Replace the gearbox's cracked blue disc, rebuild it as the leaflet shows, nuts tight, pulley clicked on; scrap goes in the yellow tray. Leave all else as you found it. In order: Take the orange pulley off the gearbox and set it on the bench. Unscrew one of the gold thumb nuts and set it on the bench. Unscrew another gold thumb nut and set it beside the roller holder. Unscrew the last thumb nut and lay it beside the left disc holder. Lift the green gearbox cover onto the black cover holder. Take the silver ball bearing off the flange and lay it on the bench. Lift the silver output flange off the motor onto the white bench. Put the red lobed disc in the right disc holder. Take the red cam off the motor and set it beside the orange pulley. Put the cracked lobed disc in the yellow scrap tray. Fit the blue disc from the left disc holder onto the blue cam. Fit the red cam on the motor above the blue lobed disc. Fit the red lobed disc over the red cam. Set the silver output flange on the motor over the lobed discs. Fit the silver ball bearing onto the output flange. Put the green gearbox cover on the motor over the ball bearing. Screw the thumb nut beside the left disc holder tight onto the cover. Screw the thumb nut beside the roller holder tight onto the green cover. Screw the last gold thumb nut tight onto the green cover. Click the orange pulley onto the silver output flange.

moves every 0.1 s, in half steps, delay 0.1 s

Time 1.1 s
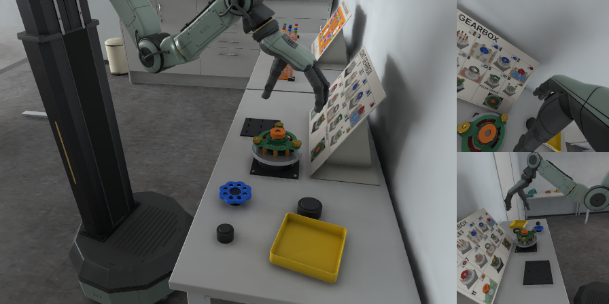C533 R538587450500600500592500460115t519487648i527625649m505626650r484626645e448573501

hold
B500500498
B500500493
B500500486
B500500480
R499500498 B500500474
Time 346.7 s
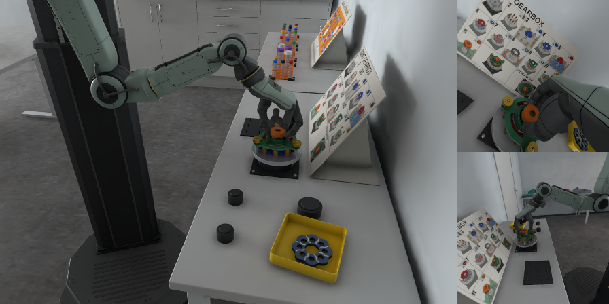C533 R532619467500600500598500480038t519528649i531584650m508585650r487552568e419587473

R494480500t500495500r500497507
R487480503t500497500i500502500r500497508
R478486505r500498507
R472492505r500499505
R472498505
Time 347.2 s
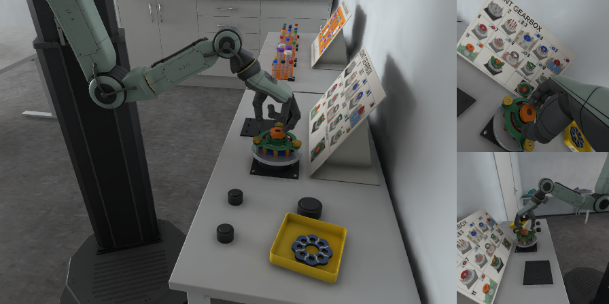C533 R529615468501600500598499480047t519523649i531589650m508589650r487548577e418588474

R476502504r500500502
R487506503
R496508501
R498510500
R500508500
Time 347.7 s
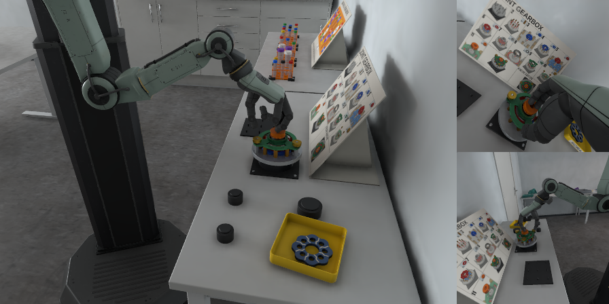C533 R524616469501600500598499480047t519523649i531589650m508589650r487548579e413589474

Ri500501500
R498508500
R500506500
hold
R500506500
Ri500502501
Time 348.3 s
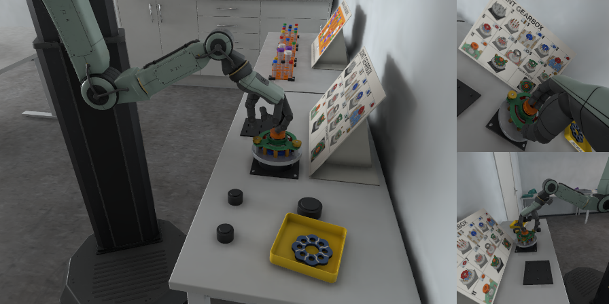C533 R525616469501600500598499480047t519523649i531588649m508589649r487548579e413589474

hold
R500498500m500501501
R504492499
R517490496
R526494494i500499500m500499500
R528500495
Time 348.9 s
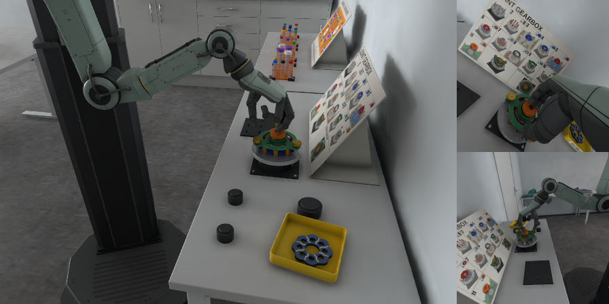C533 R526615468501600500598499480049t519523649i531590650m508590650r487548579e415588474

R528506495
R520514495
R511518499
R504518501
R500514500
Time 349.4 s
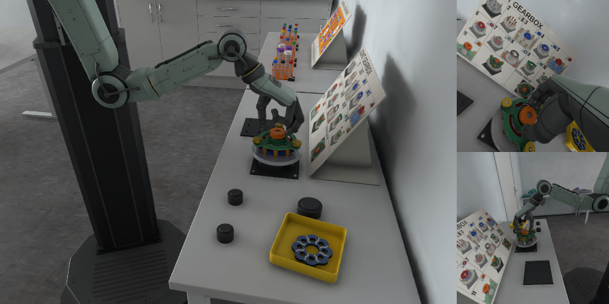C533 R532618467500600500598500480048t519523649i531589650m508589650r487548579e420587473

R498510500
R500506500
R500502500
hold
hold
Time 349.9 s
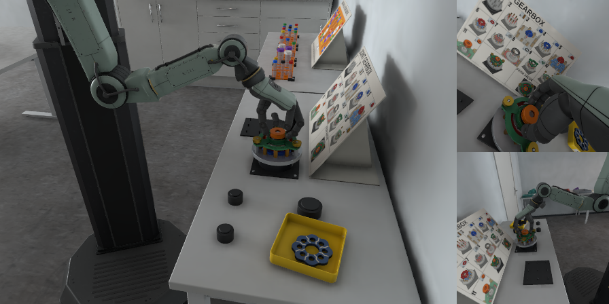C533 R532620467500600500598500480048t519523649i531589650m508589650r487548579e419587473

hold
Rt500503500i500495499m500496499
Rt500505500i500493499m500494499
Ri500494500
Rt500504500i500496500m500496500
Rt500499500i500496500m500496500
Rt500502500i500499500m500499500
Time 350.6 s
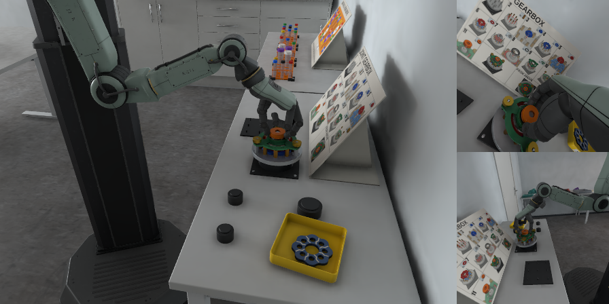C533 R532620467500600500598500480038t519527649i531583650m508584650r487548579e419587473

Rt501507498i499497499m500499499r500501499
Rt501513498i499496499m500497499r500500496
Rt501513497i499495498m500495498
Rt501512498i499493499m500494499r500500496
Rm500493498r500500497
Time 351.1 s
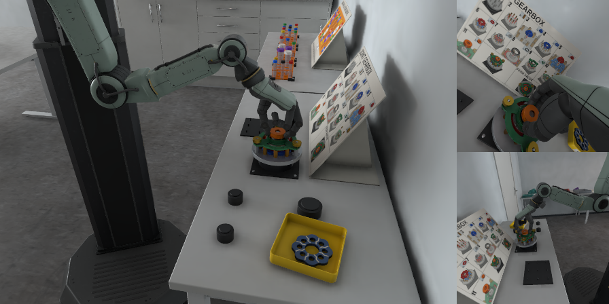C533 R532620467500600500598500480034t520529648i531582650m508583649r487548576e419587473

Rr500500497
Rm500494498r500501497
Rr500501497
hold
R498498500r500501497
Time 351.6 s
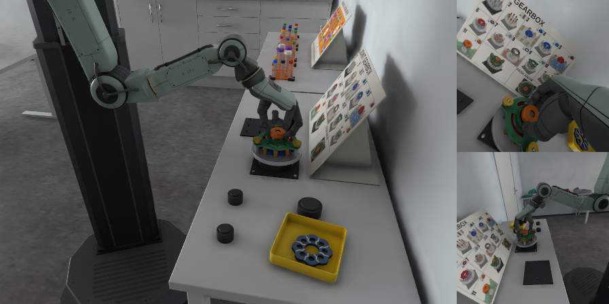C533 R532620467500600500598500480034t520529648i530581650m508582649r487549571e419587473

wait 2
Rt500511498r500502499
hold
R498496500
hold
R500496500
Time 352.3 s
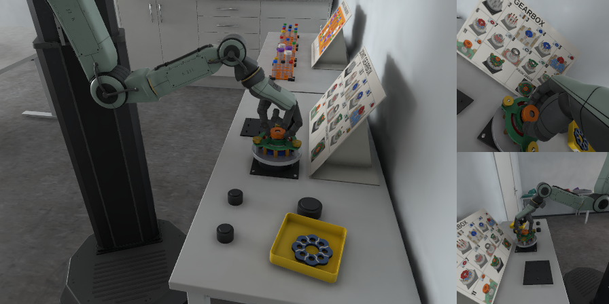C533 R532620467500600500598500480034t519529648i530582650m508582650r487552568e419588473

R500494500
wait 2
R498496500t500506499i500497499m500497499
R498496500500498500500t500501500i500501500m500500501
R498496500500500500500t500499500m500501500
hold
Rt500499500i499500500m500501499
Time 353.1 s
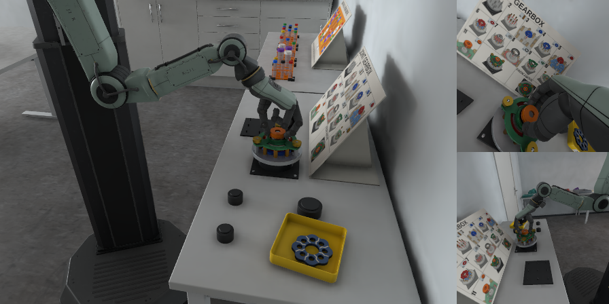C533 R532619467500600500598500480038t519527649i531583650m508584650r487552568e419587473

R500498500500498500500t500499500i500501500
R500488500t500496500i500505500m500505500r500500501
R498474500t500491499i500511499m500509499r500498505
R491448502t500489500i500513499m500511500r500497508
R481424501t500489500i500511500m500511500r500497508
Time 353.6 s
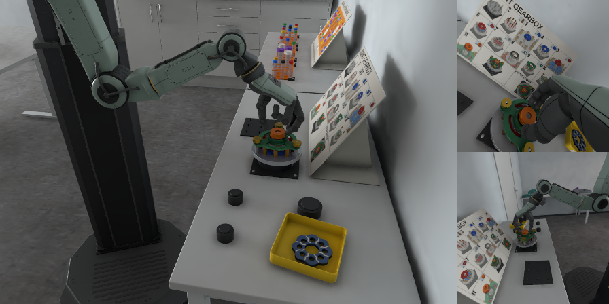C533 R532615467500600500598500481051t519521648i530591650m508591649r487551571e420587473

R467414502t500490500i500509500m500510500r500499506
R454416503t500490500i500509500m500510500r500499504
R451434504t500489500i500510500m500511500
R456454503t501489500i500511500m500511500
R467478502t501490500i500510500m500510500r500500501
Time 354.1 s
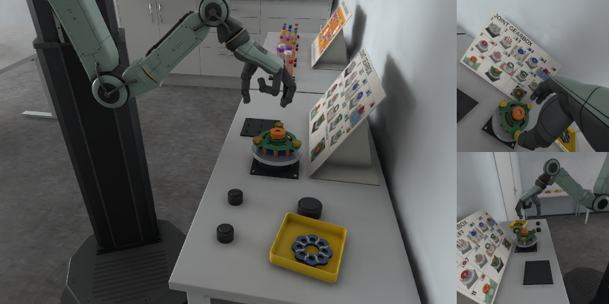C533 R521594468501600500598499481084t519504649i531608650m509608650r487548579e420587473

R479496501
R490504499t500497500
R498502500500502502500
hold
hold
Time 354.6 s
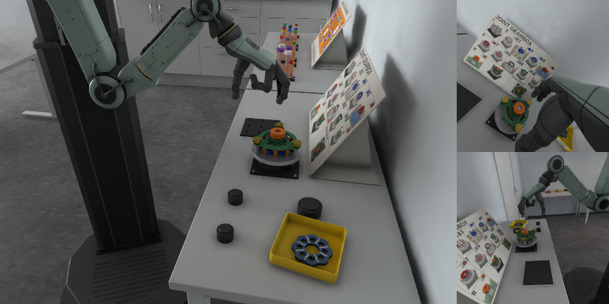C533 R517593468500600500598500480101t520496649i531616650m509616650r487548580e418588474

hold
hold
hold
hold
hold
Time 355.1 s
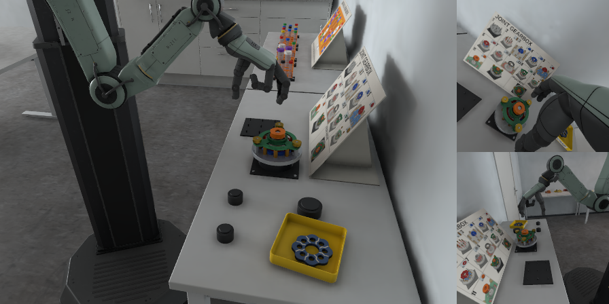C533 R517593468500600500598500480101t520496649i531616650m509616650r487548580e419588474

hold
hold
hold
hold
hold
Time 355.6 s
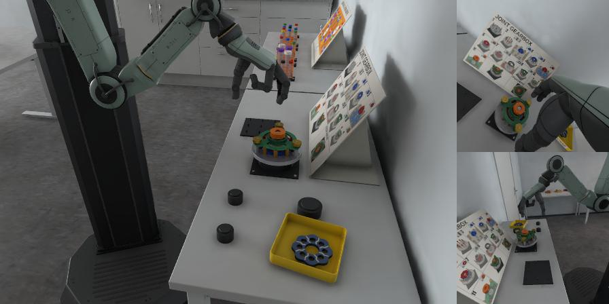C533 R517593468500600500598500480101t520496649i531616650m509616650r487548580e419588474

done
